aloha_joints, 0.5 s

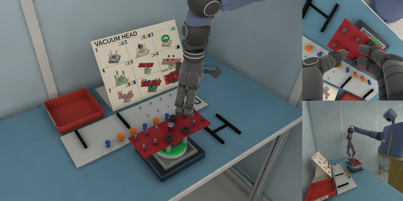R joints 118 37 -116 119 -71 18 39, 652 -156 183, -4 3 -100, -65 76 5, 23, tips 0 -24 176, 15 22 178, -15 22 178. Torso joints 661. Base. Camera 101 261 755, 70 -35 -63, -45 -89 0
[2.066, 0.642, -2.019, 2.079, -1.238, 0.320, 0.689, 0.15, 0.000, -0.024, 0.176, 0.015, 0.022, 0.178, -0.015, 0.022, 0.178, 0.661, 0.000, 0.000, 0.000]

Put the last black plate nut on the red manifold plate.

[2.012, 0.671, -2.073, 1.840, -1.250, 0.299, 0.884, 0.16, 0.000, -0.024, 0.176, 0.015, 0.023, 0.178, -0.015, 0.022, 0.178, 0.661, 0.000, 0.000, 0.000]
